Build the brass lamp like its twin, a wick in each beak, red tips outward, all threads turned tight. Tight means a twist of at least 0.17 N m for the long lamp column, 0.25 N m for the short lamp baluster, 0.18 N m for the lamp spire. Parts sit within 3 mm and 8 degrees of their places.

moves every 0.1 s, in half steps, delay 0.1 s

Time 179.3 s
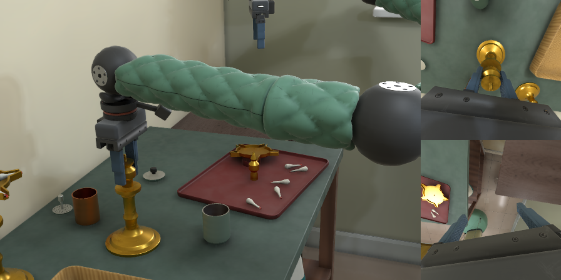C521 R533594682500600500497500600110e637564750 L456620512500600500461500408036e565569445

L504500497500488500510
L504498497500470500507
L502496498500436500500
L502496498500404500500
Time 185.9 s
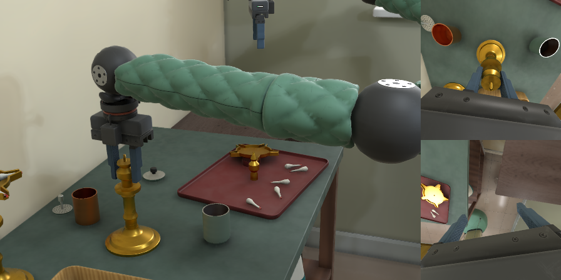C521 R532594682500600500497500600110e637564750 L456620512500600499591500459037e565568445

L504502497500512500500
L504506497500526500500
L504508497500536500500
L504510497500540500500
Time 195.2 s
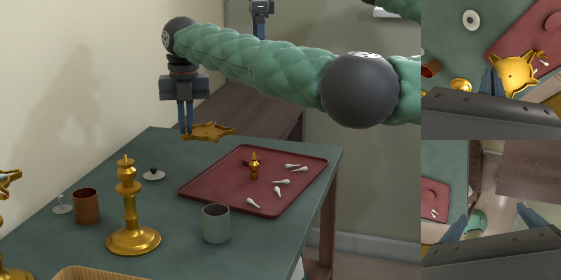C521 R533594682500600500497500600110e637564750 L477614557499600495600501509004e559561461

L434454392504480499500
L434452392504480501500
L436454394504480499500
L436454392502480500500
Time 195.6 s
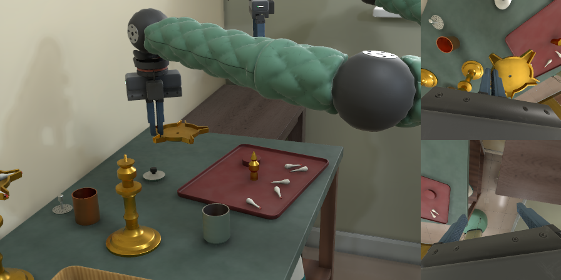C521 R533594682500600500497500600110e637564750 L465607538500600498598501521004e562559455

L436456390502480500500
L441458397502482500500
L442462401502482500500
L455480426502486500500
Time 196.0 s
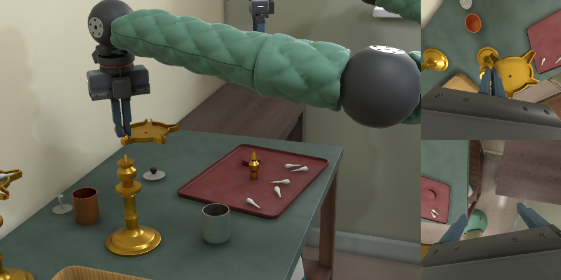C521 R533594682500600500497500600110e637564750 L452598516501600500594499535004e562557455

L470500446502490500500
L486520472
L499528490
L504520499
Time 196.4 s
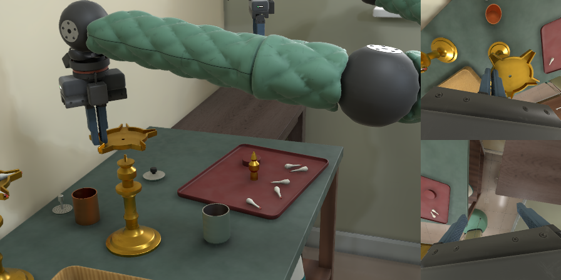C521 R533594682500600500497500600110e637564750 L445600507501600501592499540004e562559455

hold
hold
hold
L504498499
L504504499
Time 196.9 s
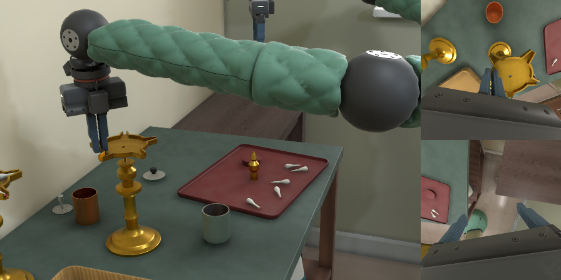C521 R533594682500600500497500600110e637564750 L446602507500600501592499540004e562559455

L506508499e493506521
L506508499
L506504497
L504506499
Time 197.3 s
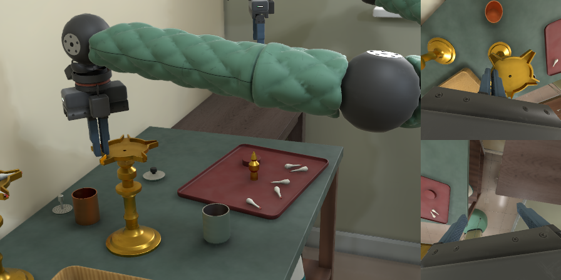C521 R533594682500600500497500600110e637564750 L446605507501600501592499540004e562559454

L504508499
L502508500
L504508497
L504506497
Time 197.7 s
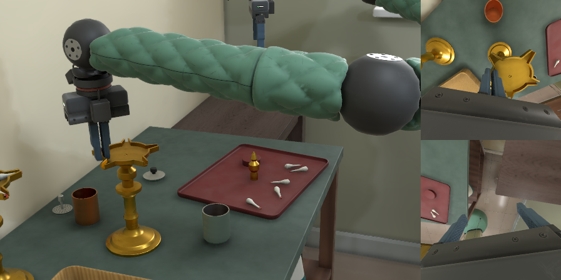C521 R533594682500600500497500600110e637564750 L446607507501600501592499540004e562561454

L504506497
L504506499
L504506499
L504496497
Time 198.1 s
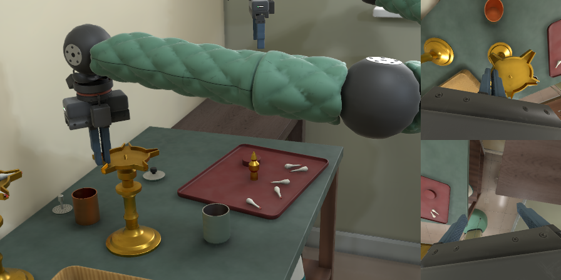C521 R533594682500600500497500600110e637564750 L446609507501600501592499540004e562561453

hold
hold
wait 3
L504498499500500500510
hold
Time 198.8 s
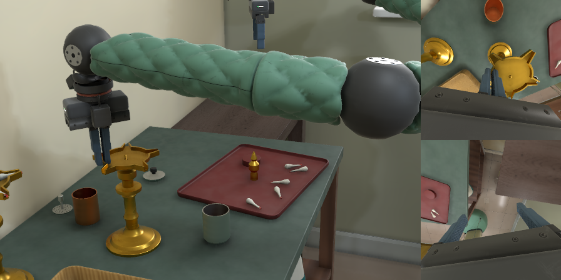C521 R533594682500600500497500600110e637564750 L446609507501600501592499540004e562561453

hold
L502496498
hold
L502484498
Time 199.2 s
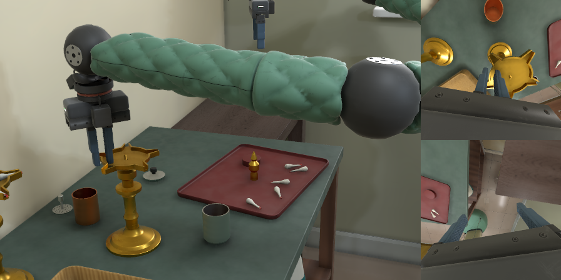C521 R533594682500600500497500600110e637564750 L446609507501600501592499540014e562561454

L504466499500498500524
L513442508500494500500
L527428520500488500500
L550446541500476500500
